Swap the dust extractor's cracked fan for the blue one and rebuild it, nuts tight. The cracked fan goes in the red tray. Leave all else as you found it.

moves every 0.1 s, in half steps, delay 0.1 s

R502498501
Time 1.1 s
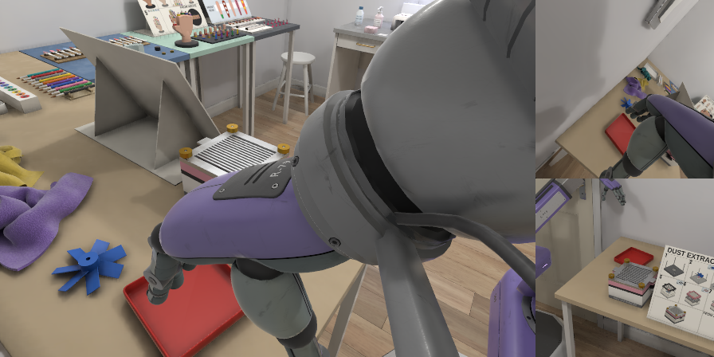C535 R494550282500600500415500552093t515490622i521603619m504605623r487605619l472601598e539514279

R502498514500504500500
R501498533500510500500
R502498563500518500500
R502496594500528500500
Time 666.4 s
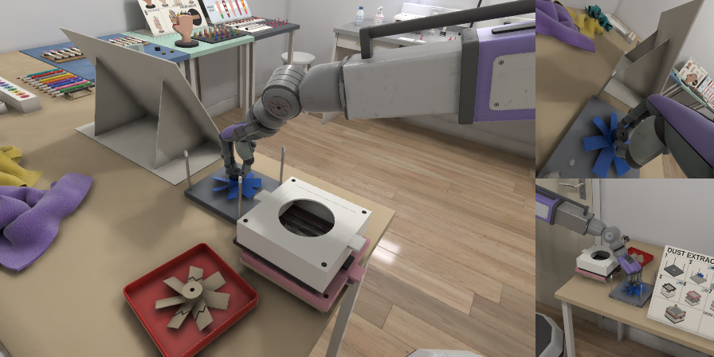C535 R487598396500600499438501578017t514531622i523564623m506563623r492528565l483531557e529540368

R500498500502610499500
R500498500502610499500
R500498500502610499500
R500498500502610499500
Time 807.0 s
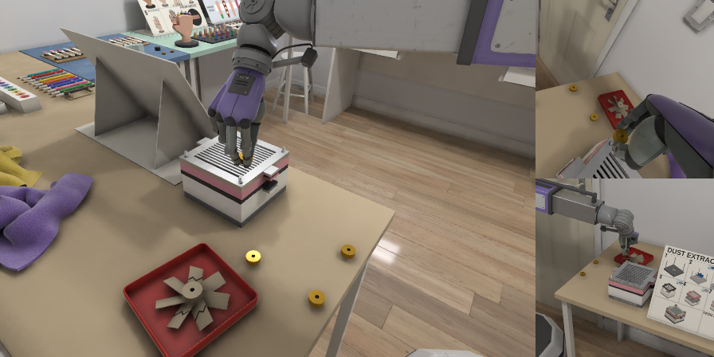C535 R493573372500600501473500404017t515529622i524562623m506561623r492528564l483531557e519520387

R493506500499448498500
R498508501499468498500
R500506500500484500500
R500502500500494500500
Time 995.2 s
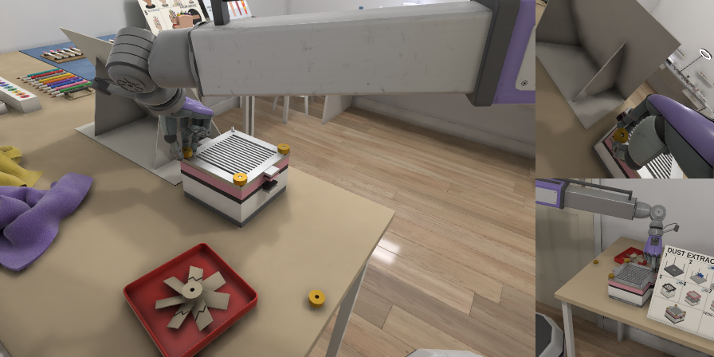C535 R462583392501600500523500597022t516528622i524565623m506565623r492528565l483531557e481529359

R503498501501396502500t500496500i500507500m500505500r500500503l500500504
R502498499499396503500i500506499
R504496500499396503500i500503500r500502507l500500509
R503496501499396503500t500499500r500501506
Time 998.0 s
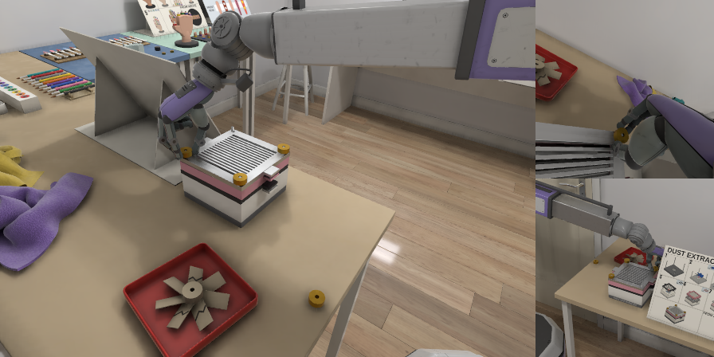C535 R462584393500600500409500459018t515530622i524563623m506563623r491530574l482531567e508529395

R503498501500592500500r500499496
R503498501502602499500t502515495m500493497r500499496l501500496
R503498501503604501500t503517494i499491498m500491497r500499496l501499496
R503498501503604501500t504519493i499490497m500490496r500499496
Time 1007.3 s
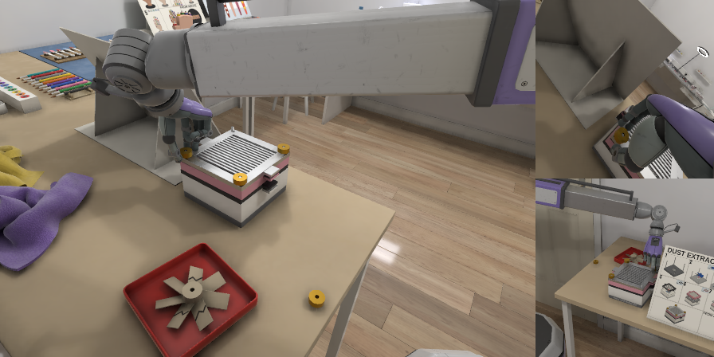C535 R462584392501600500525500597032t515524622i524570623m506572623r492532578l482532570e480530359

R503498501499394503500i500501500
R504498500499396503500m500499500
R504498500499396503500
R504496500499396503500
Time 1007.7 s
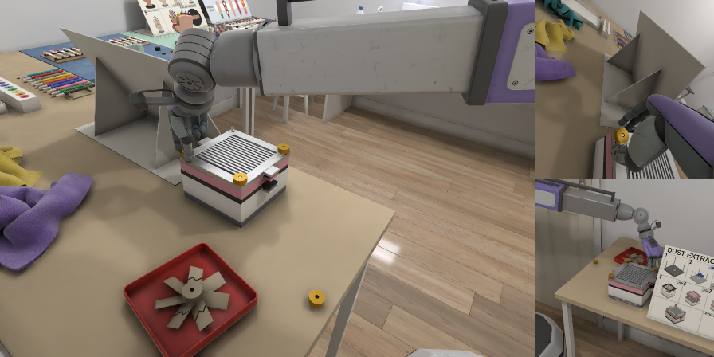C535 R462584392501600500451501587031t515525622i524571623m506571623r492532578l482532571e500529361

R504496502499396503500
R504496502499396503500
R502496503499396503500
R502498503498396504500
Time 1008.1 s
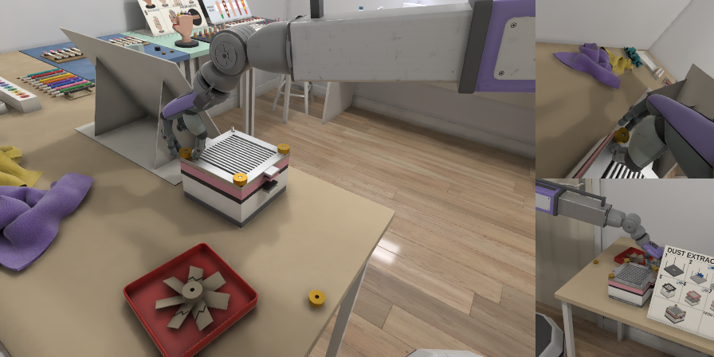C535 R463584392502600501404501529031t515525622i524571623m506570623r492532578l482532571e512529375

R502498503497398502500
R501498502497398502500t499499500
R501498502497428502500
hold
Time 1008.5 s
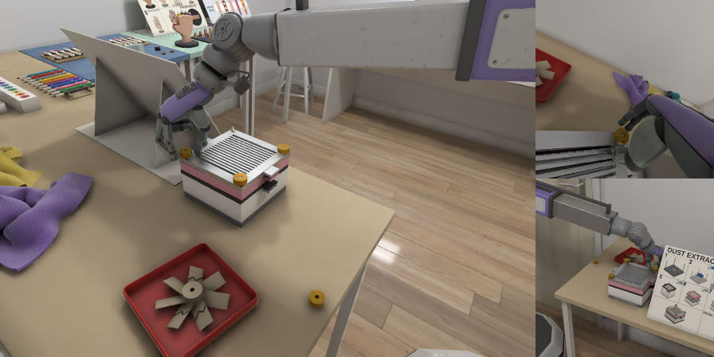C535 R462584393500600501409501458031t515525622i524571623m506570623r492532578l482532571e509529393

hold
hold
R503498501500498500500
hold
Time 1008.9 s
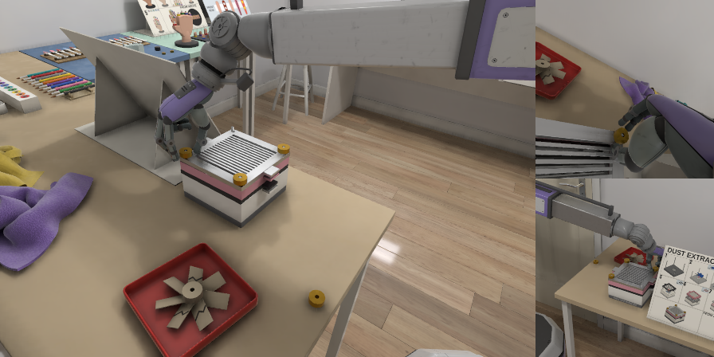C535 R463584393500600500412500453031t515525622i524571623m506570623r492532578l482532571e507530396

Rt500502501i500496500m500497500
Rt500504500i500494500m500495500
Ri500494500m500495500
Rt500505500i500493500m500495500
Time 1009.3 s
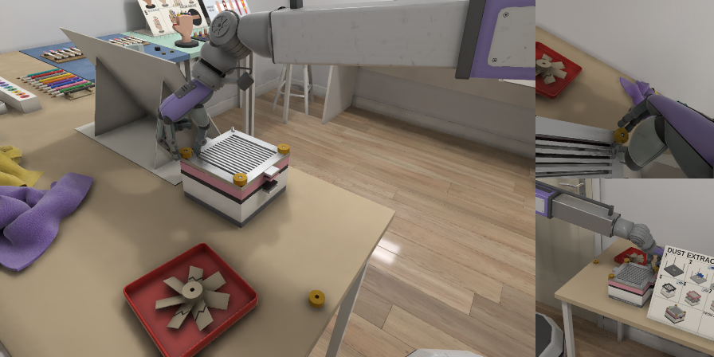C535 R463584393500600500412500452024t515527622i524566623m506566623r492532578l482532571e507530396

Rt500504500i500494499m500495500
Rt500504500i500498500m500495500
Rt500504499i499497499m500498499
Rt501514495i498491498m500494497r500499497l501500498
Rt503524490i498486496m499488494r500499496l502499496
Rt504527488i498484496m499486494r500499496
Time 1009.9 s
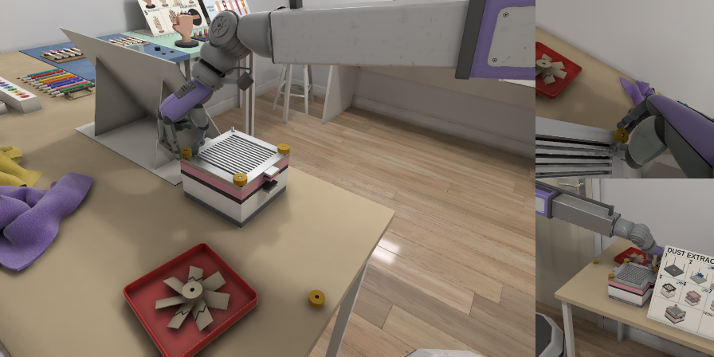C535 R463584393500600500412500452018t515530622i524563623m506563623r492531577l482532569e506530396

Rt504527488i497483495r500499496l502499496
Rr500499496l502499496
R502498499498506501500m500487494r500499496l501499496
R500498500500522500500r500499496l501499496
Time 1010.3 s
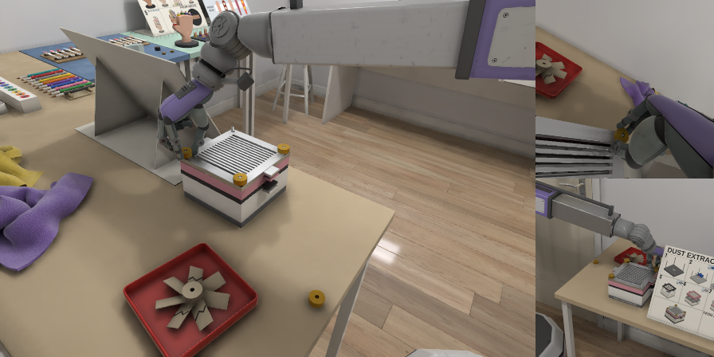C535 R463584392500600500412500452016t515531621i524562623m505562622r492530572l483531564e507530396

R500498500500534500500r500499496l501500497
R502498499500538500500r500499496l501500497
R503498501501538502500r500499496
R503498501501536502500
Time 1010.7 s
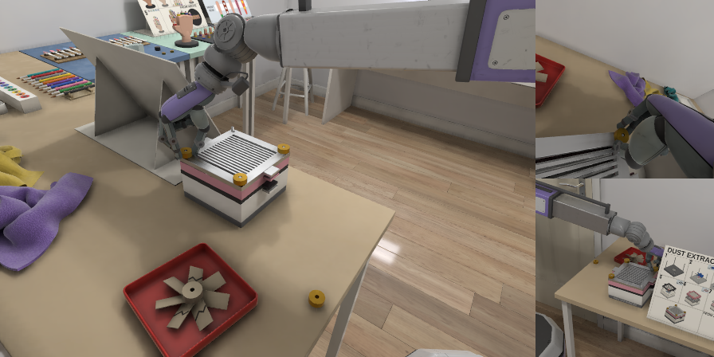C535 R463584392501600500403500475016t515531622i524562623m505562622r492529568l484530560e509530392

R502498499500536500500t503526488r500500496l500501499
R502498499500538500500
R503498501501538502500
R503498501501538502500
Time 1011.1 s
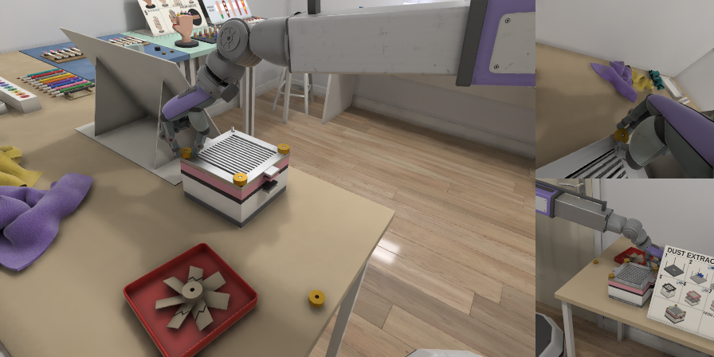C535 R463584392500600499400500502016t513531621i524562623m505562622r492528565l483531558e512529385

R501498502500538500500r499500497l500500499
R501498502502538499500
R503498501502538499500
R503498501501538502500
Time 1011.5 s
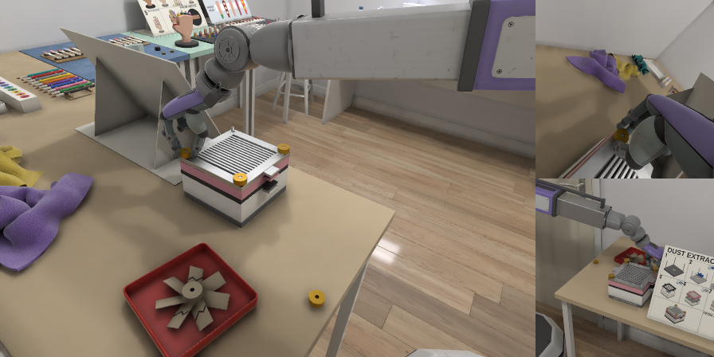C535 R462584392500600500404500530016t514531621i524562623m505562622r492528564l483531556e513529378

R503498501501538502500
R503498501500538500500
R503498501500538500500
R503498501500536500500
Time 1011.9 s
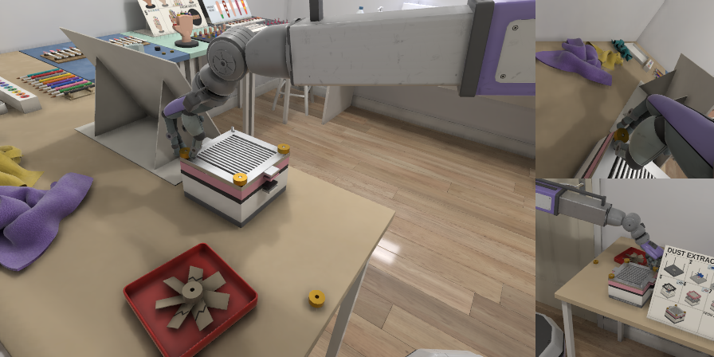C535 R462584392500600500416500555016t514531621i524562623m505562622r492528564l483531556e511529372

R503498501500532500500
Rt506526489
hold
hold
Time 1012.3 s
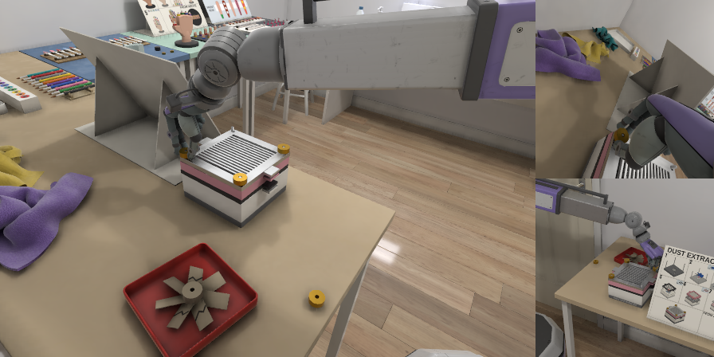C535 R462584392500600500427500569016t514531621i524562623m505562622r492528564l483531556e509529367

R503498501500518500500
R503498501500536500500
R503498501502542499500
R503498501502540499500
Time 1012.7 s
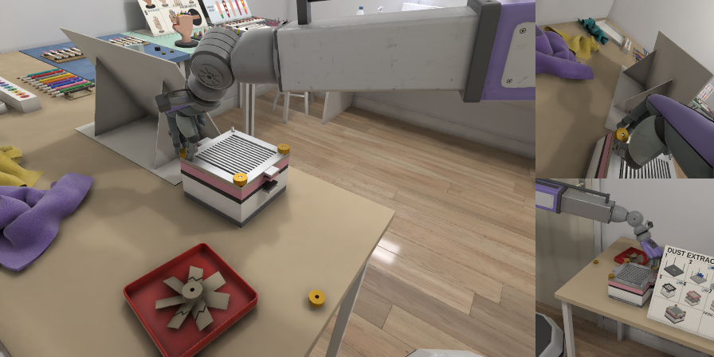C535 R463584392500600500440500580016t516531621i524563623m505562622r492528564l483531556e507529365

R503498501500526500500
hold
hold
R503498501500518500500t502526489i497483495
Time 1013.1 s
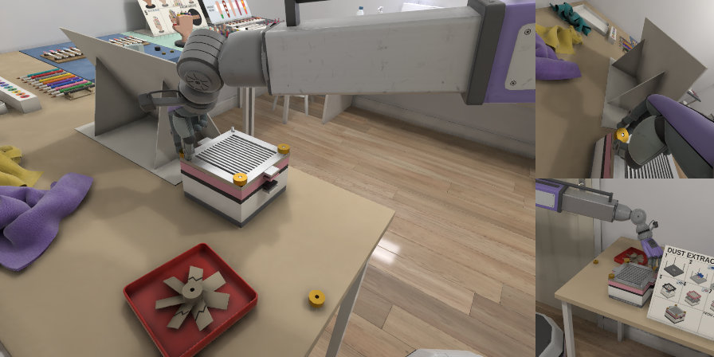C535 R463584393500600500452500588016t516531621i524563623m505562622r492528564l483531556e503529362

R503498501500536500500
R502498499500542500500
R502498499500538500500
R503498501500524500500
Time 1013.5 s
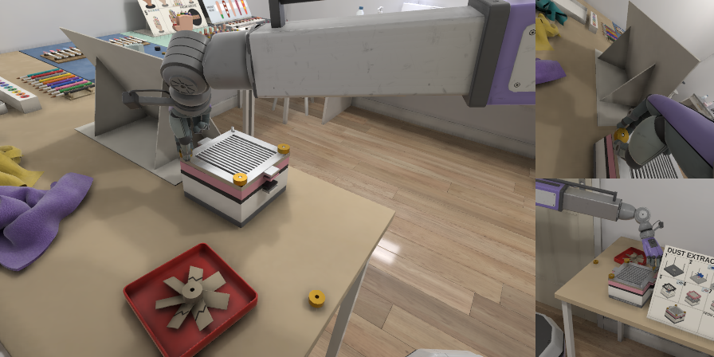C535 R462584392500600500475500597016t515531621i524563623m505562622r492528564l483531556e498530360

hold
R503498501500502500500
hold
hold
R503498501500518500500
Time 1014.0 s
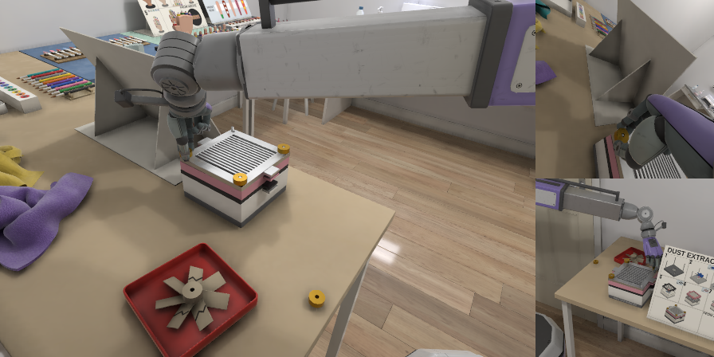C535 R462584393500600500482500598016t514531621i524562623m505562622r492528564l483531556e495530359

R503498501500536500500
R503498501500542500500
R504498500500540500500
R504498500499524498500
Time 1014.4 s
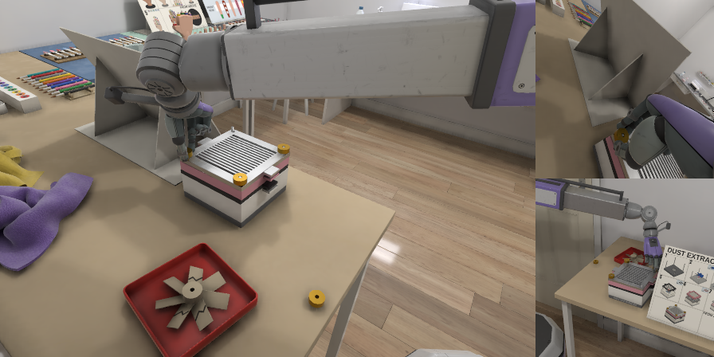C535 R462584393500600500502500600016t514531621i524562623m505562622r492528564l483531556e490530358

R503498501499508498500
R504498500500502500500
hold
hold
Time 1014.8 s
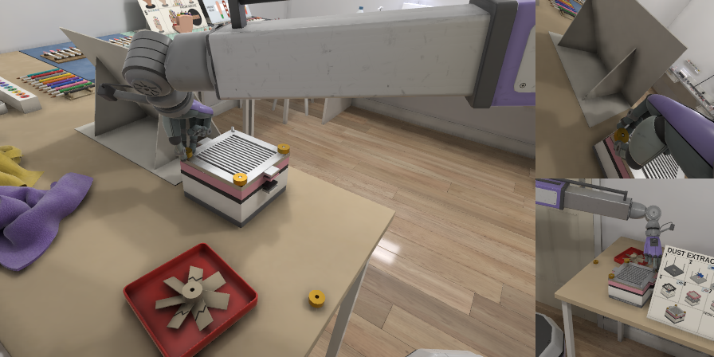C535 R462584393500600500513500599016t514531621i524562623m505562622r492528564l483531556e487530358

R503498501500518500500
R503498501500534500500
R503498501500542500500
R504498500499540498500
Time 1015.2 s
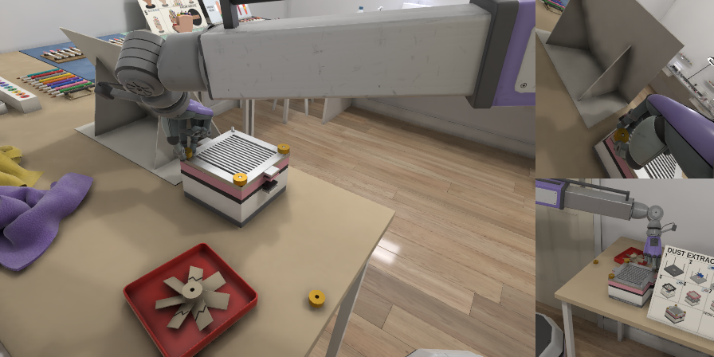C535 R462584393500600501529499596016t513531621i524562623m505562622r492528564l483531556e481530358

R504498500499526498500
Rt507526489m500487495
hold
hold
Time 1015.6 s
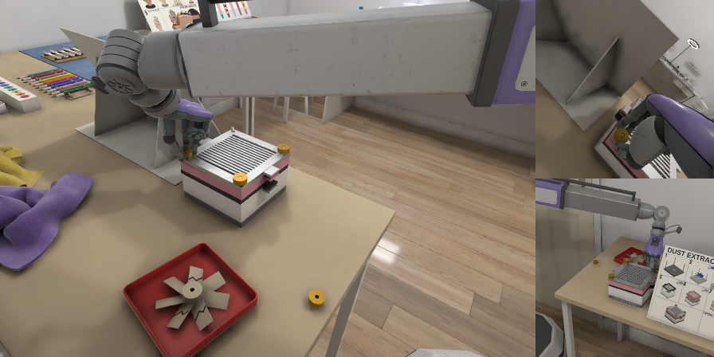C535 R462584393500600500543499590016t512531621i524562623m506562622r492528564l483531556e478530359

R503498501498518501500
R503498501498534501500
R502498499500542500500
R502498499500540500500t508526488
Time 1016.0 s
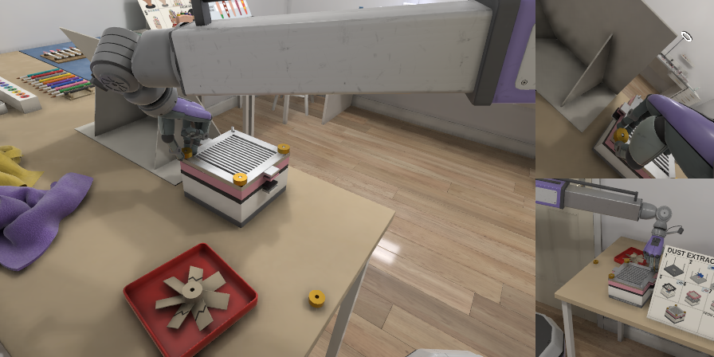C535 R462584393500600500554500584016t513531621i524562623m506562623r492528564l483531556e475530361

R502498499500526500500
hold
hold
R504496500498496501500t507520492i498487496m499490495r500500499
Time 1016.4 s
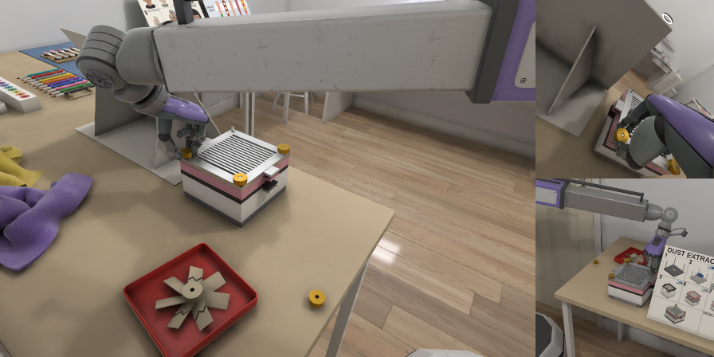C535 R462584393501600501569499572016t513531621i524562623m506563623r492528564l483531556e470530363

R504496500498486501500t502507498i499496499m500497499r500500499
R503496501498454501500t499500500i500501500m500501500r499500500
R503494501498420501500t499500500r499500500
R502496499501402502500t499499500m500501500r500500499
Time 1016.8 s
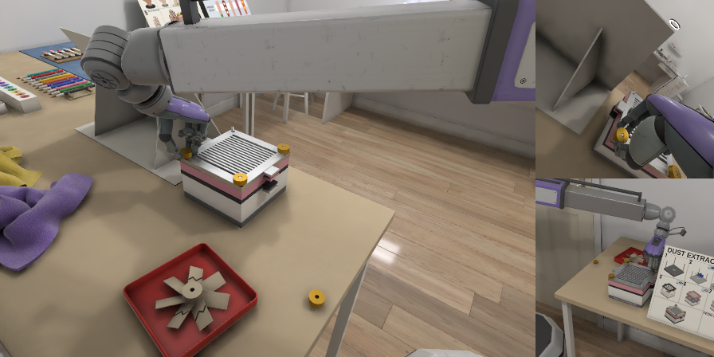C535 R462584393501600500558500582019t514530622i524564623m506563623r492528564l483531556e474530361

R502496499501396502500i499500500m500501500r500500499
R503498501501396502500t499497499i499502500m500503500
R503498501499398503500t500494500i499507500m500506500r500500503l500500504
R503496501499398503500t501495500m500507500r500501506l500500509
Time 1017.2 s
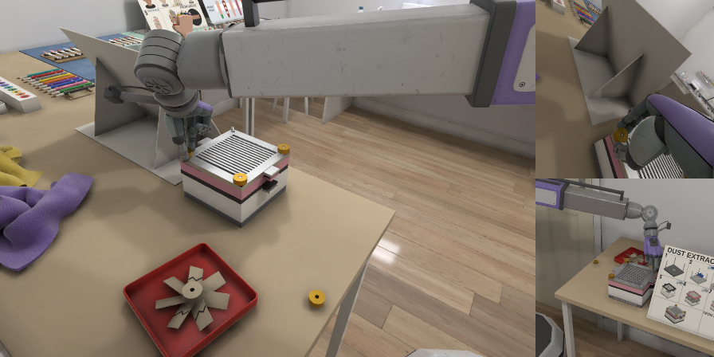C535 R463584392501600499480501598023t513528621i523566623m506566623r492528564l482531556e497529360

R503496501499398503500t502497501i500504500m501507500l500500506
R503496501500396504500i501501500m500502500r500502509l500501509
R504496502500396504500t501501500i501499500m500499500
R503498505499398503500r499502506l500502505
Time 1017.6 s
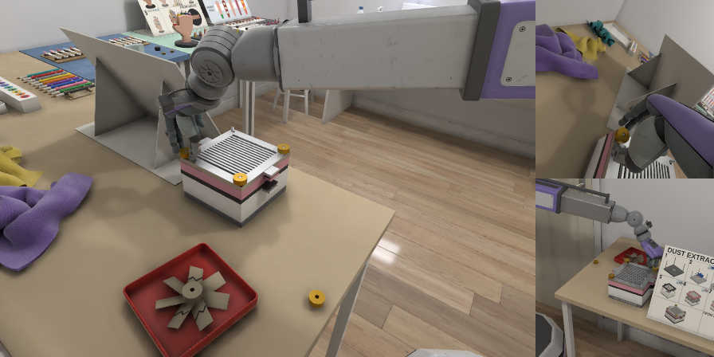C535 R463584392502600500419502559033t515524622i524571623m506572623r492530573l482531565e511529372

R500498504499404503500l500501502
R500498504500438504500l500501502
R502496503500476504500r500500501
hold
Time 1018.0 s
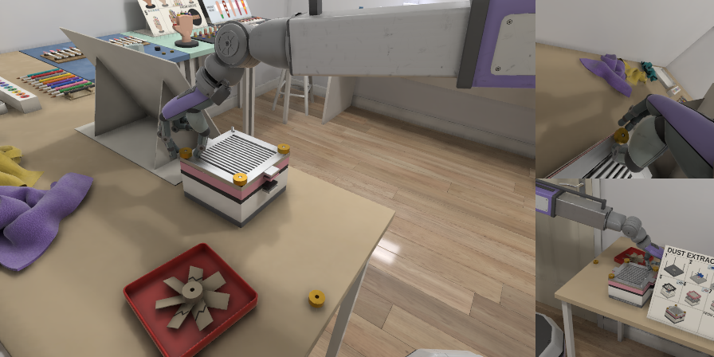C535 R462584392501600500400501510031t515525622i524570623m506571623r491531577l482532569e512529382

R501498502l500500502
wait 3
R501500502
Rt500499501
R503500501
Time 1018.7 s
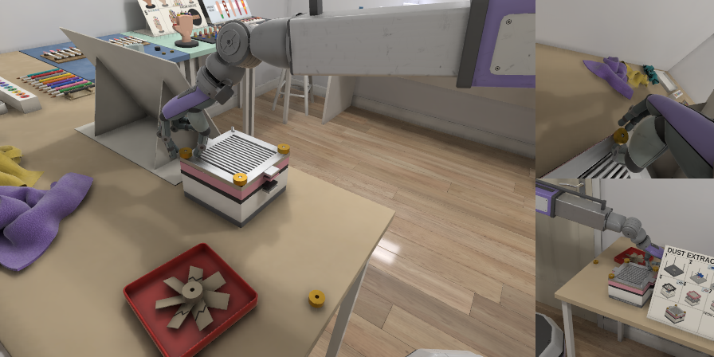C535 R462584393500600500400500508031t515525622i524570623m506571623r491531578l481532571e512529383

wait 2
Rt500503500i500495500m500496500
Rt500505500i500494500m500495500
Ri500493500m500495500
Rt500506500i500493499m500495500
Rt500505500i500494499m500495500
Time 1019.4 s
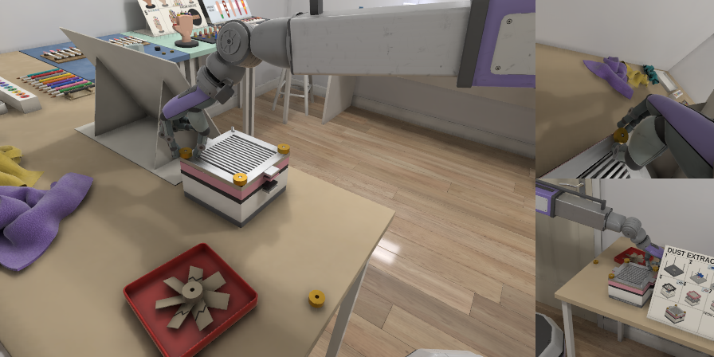C535 R463584392500600500400500508024t515527622i524565623m506566623r491531578l481532571e512529383

Rt500506500i499499500m500495500
Rt501507498i499498500m500497499l501500500
Rt502517493i498492498m500492496r500499496l501500497
Rt503527488i498486496m499487493l502499496
Rt503528487i498485495m499486493r500499496
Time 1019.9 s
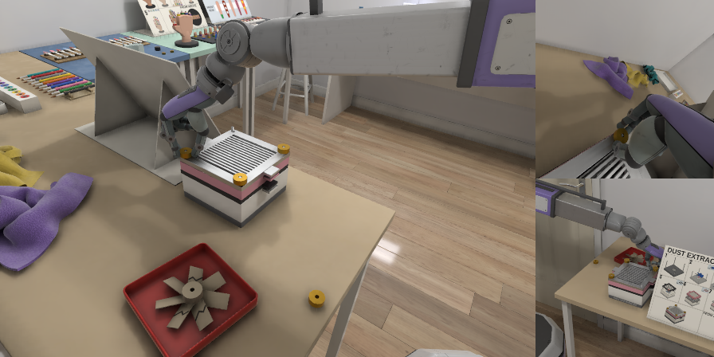C535 R463584392500600500400500508018t515530622i524562623m506563623r491531577l482532569e512529383

Rm499486494r500499496l502500496
Ri497486496r500499496l502500496
R501500502500510500500r500499496
R501500502500530500500r500499496l501499496
R501500502501542502500
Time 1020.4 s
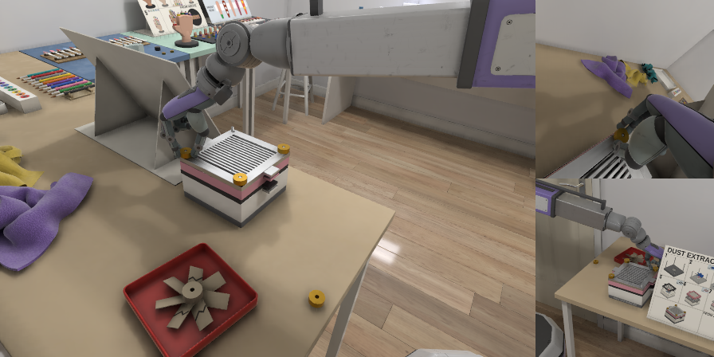C535 R463584392501600500402501518016t514531621i524561623m506563623r492529572l484531562e512529380

R501500502501546502500r500499496l500500497
R502500503500538500500r500499496l500500498
R502500503500520500500
Rt508527489m499484493r500500496l500501498
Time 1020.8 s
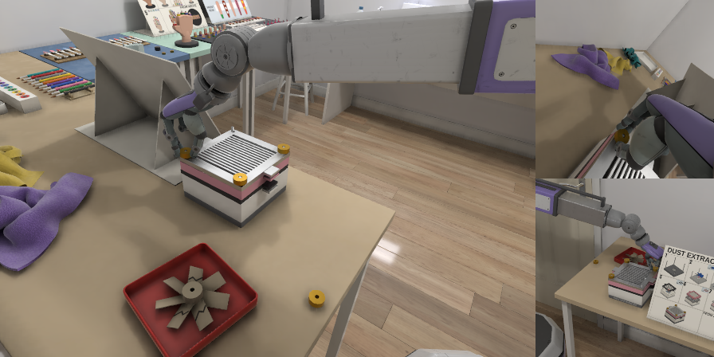C535 R462584392500600500409500541016t511531621i524560622m506564623r492528568l483530559e512529375

hold
hold
R503500505500514500500t509528488r500500497
R503500505500528500500
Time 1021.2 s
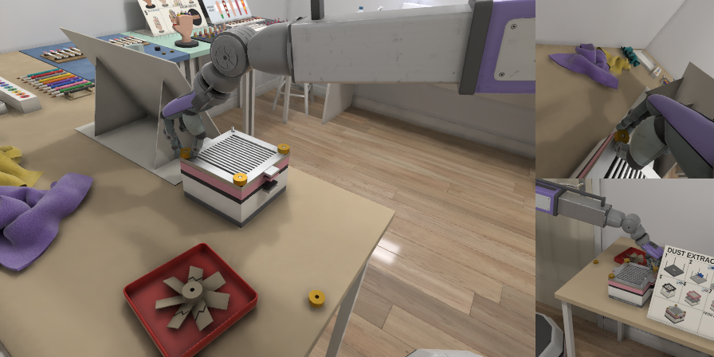C535 R462584392500600500409500542016t511531621i524560622m506564623r492528565l483531557e512529374

R504500502502534499500
R504500502502532499500t510527488r500501498
R502498503501522502500
hold
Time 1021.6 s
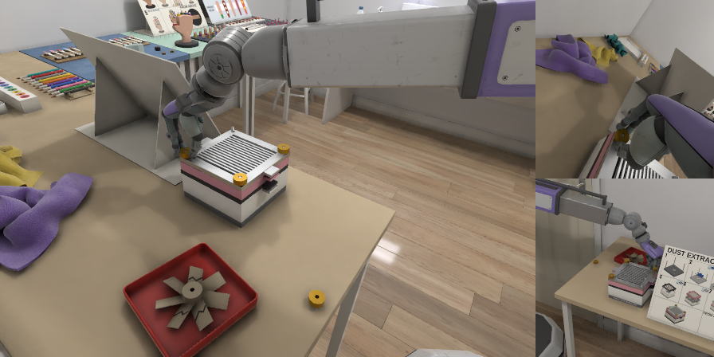C535 R462584392500600500421500561015t511531621i524560622m505563623r492528564l483531556e510529370

Rt512527488
hold
R502500503502504499500
R504500502499518498500
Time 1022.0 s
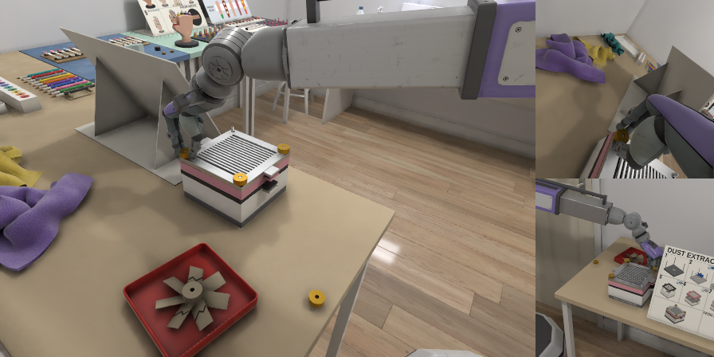C535 R462584392500600500422500563015t511531621i524560622m505563623r492529564l483531556e510530369

R504500502499534498500
R502500503500542500500
R504500502503540501500t512527488i497486496
R504498502502526499500
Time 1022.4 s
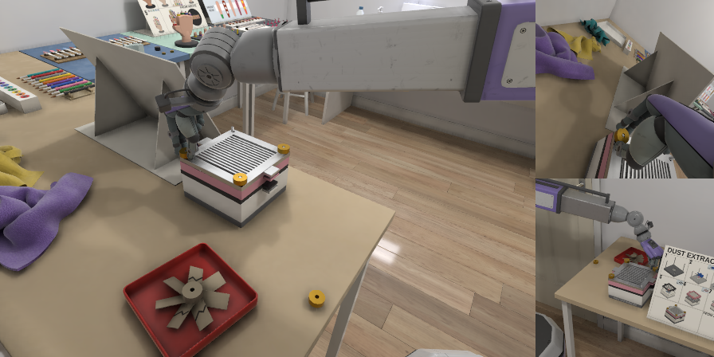C535 R462584392500600500438500579015t511532621i524560622m505563623r492529564l483531556e506529365

hold
R504500502500504500500
Rt513527488
hold
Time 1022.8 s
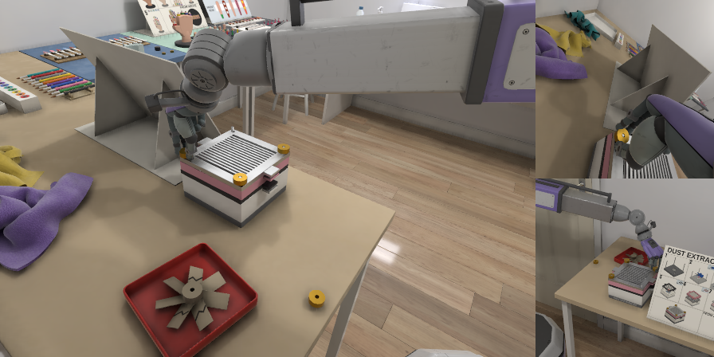C535 R462584392500600500445500583015t512532621i525559622m505563623r492529564l483531556e504529363

R504500502500504500500
R504500502500518500500
R504500502500534500500t514527488
R504500502500542500500
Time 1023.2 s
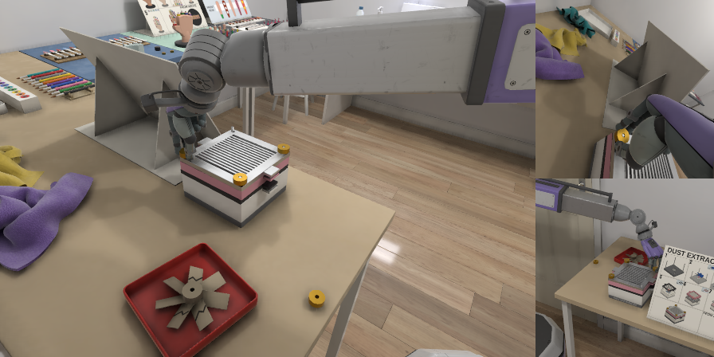C535 R462584392500600500452500588015t512531621i525559622m505563623r492529564l483531556e503530363

R507500503500542500500m500484492
R507500503499528498500
hold
Rt515529487i496489496m498481491
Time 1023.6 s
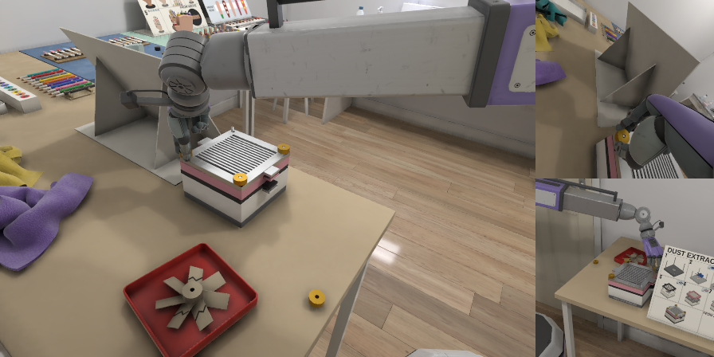C535 R462584392500600500472500596016t512531622i525558622m507565623r492529564l483531556e498530360

hold
R507500503500506500500
R505498501500516500500m500484493
R505498501500528500500
